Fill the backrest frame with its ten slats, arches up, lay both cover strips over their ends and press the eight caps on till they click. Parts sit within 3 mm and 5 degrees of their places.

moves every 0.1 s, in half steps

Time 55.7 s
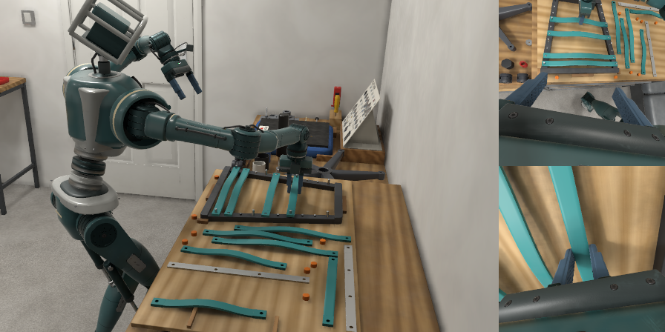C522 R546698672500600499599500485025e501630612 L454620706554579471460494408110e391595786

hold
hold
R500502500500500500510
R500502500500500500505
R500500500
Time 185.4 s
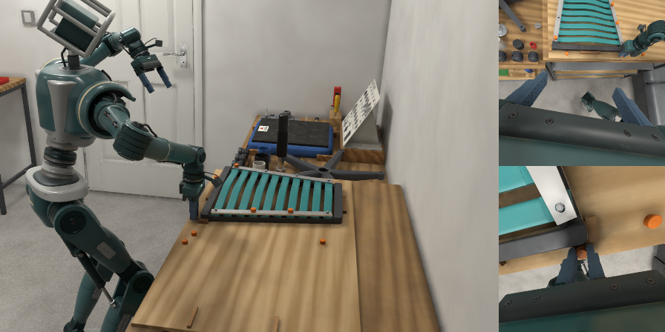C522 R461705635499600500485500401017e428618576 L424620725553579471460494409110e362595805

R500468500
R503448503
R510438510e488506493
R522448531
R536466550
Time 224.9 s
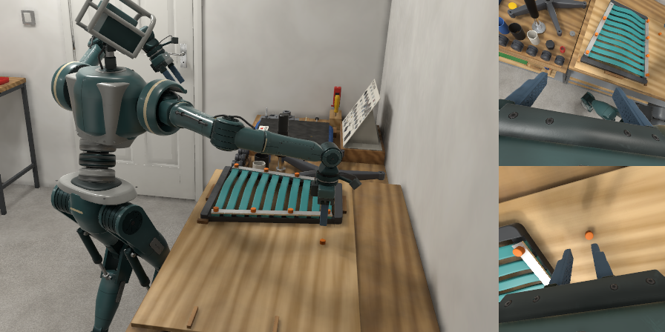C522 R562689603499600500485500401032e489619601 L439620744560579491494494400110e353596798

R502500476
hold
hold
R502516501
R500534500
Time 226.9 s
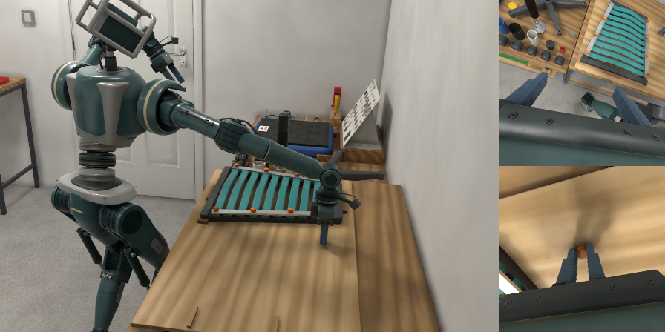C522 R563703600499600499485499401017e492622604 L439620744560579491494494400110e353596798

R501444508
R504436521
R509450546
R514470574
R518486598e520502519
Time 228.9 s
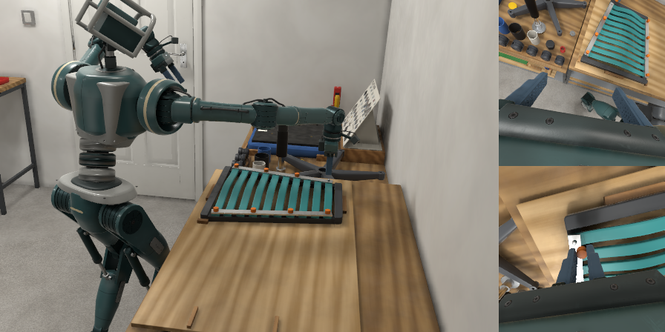C522 R579688697499600499485499401017e517622656 L439620744560579491494494400110e353595798

R505500525
hold
R501500498
hold
hold
R503506500
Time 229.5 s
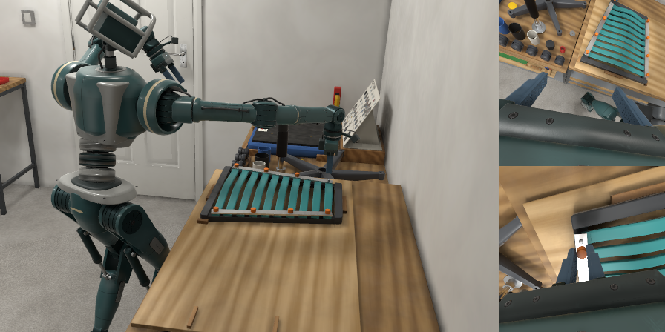C522 R580688699500600499485499401017e517622660 L439620744560579491494494400110e353595798

R506514499
R506522499500502500500
R504526501
R503528500
R501528498
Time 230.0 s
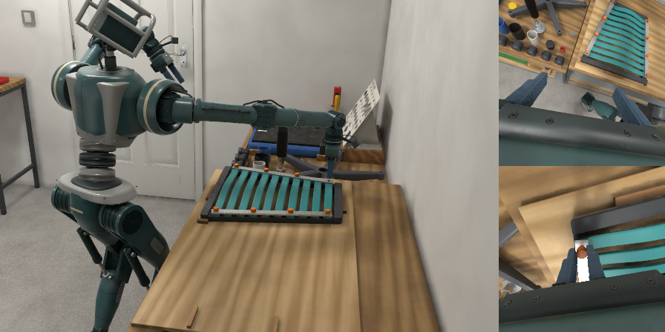C522 R581694699499600499484499401017e516625663 L439620744560579491494494400110e353595798

R500520500
R500510500498500499510
R501504498498500499506
R500498500
R500488500
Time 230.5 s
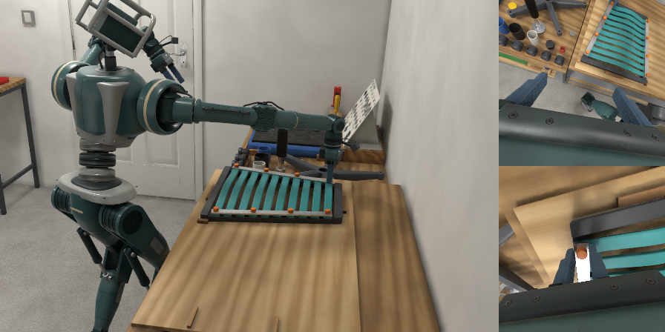C522 R581697699500600499484499401023e516626664 L439620744560579491494494400110e353595798

R500478500
R498482499
R497492500
hold
hold
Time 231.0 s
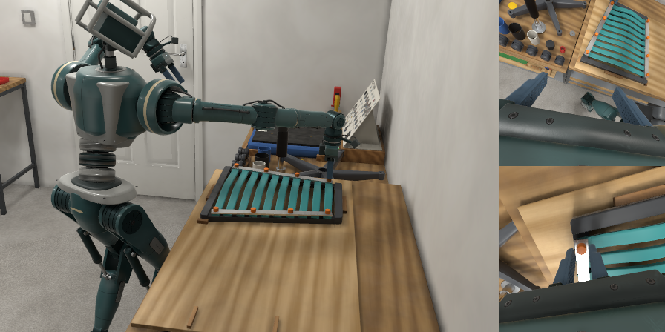C522 R580693699500600499484499401023e516625662 L439620744560579491494494400110e353595798

R500500500502500501477
hold
hold
hold
hold
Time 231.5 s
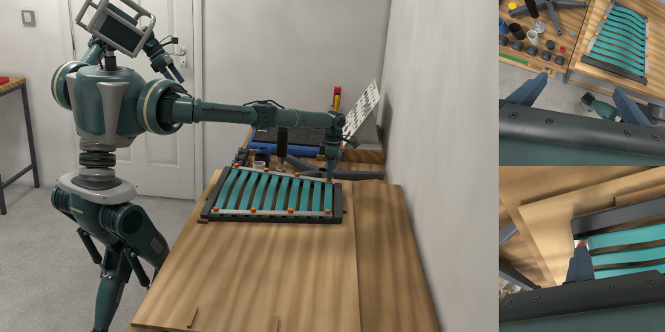C522 R580693699499600499484499401000e516625662 L439620744560579491494494400110e353595798

hold
R500502500
R500512500
R500524500
R500532500
R500542500
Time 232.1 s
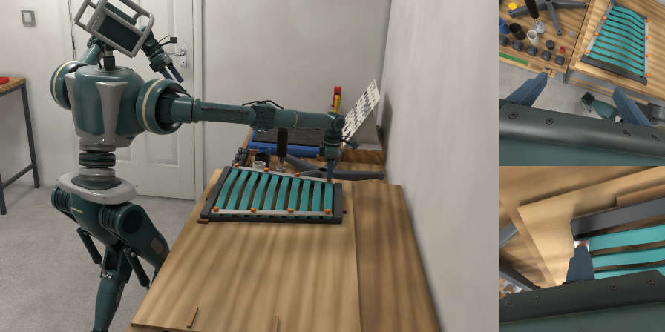C522 R580695699500600500484500401000e516626663 L438620744561579491493494400110e353595798

R500544500
R500544500497498500500
hold
hold
R500526500
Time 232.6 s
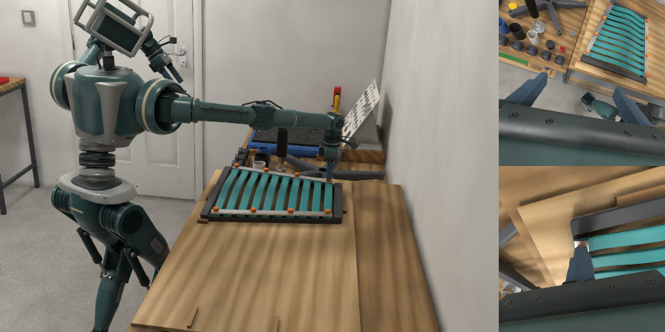C522 R580695699501600500484500401000e516626663 L438620744561579491494494400110e353596798

R498506499
R488478498
R474450494502500501540
R452436486500500500540
R431444480500500500540
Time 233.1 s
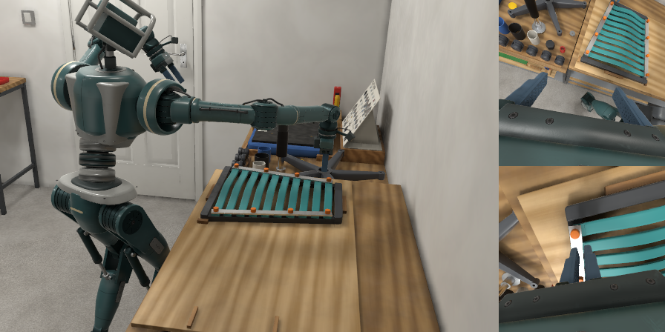C522 R573685697500600499485499401015e516621652 L439620744560579491494494400110e353595798

R414452476500500500540
R401452473502500501540
R396450472500500503532
R402454474
R426466480
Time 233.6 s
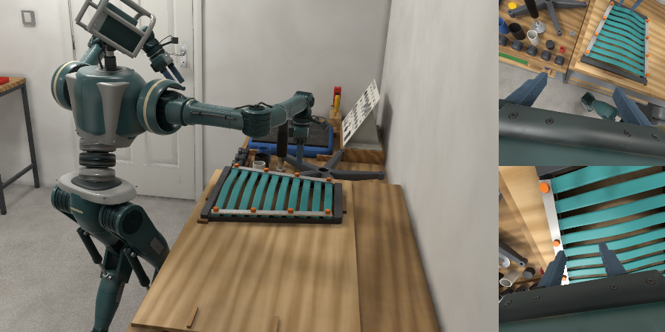C522 R549673691500600499484499401059e510619628 L439620744560579491494494400110e353595798

R450478485
R475488493
R491496498
R499500502500500500500
hold
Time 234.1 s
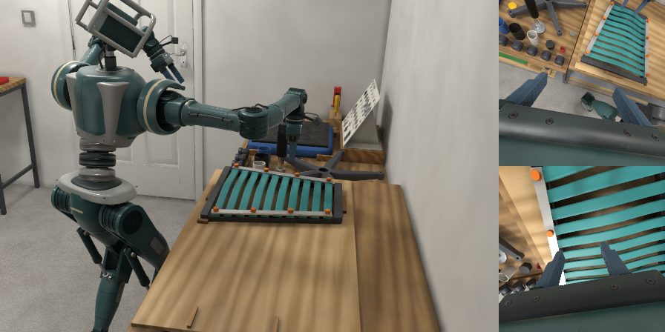C522 R544671689500600499484499401060e507619624 L439620744560579491494494400110e353595798

hold
hold
hold
hold
hold
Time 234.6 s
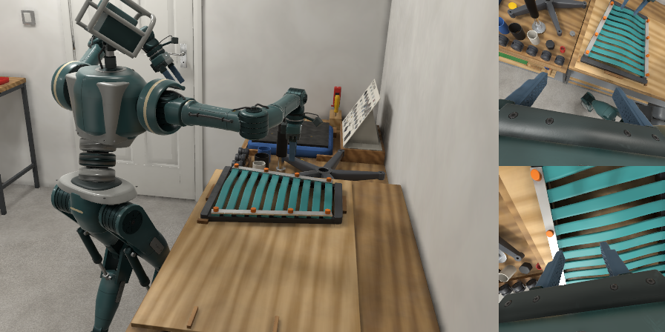C522 R544671689500600499484499401060e507619624 L439620744560579491494494400110e353595798

hold
hold
hold
hold
hold
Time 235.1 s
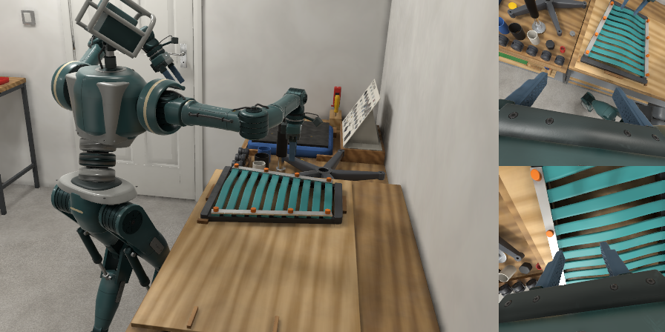C522 R544671689500600499484499401060e507619624 L439620744560579491494494400110e353595798

done
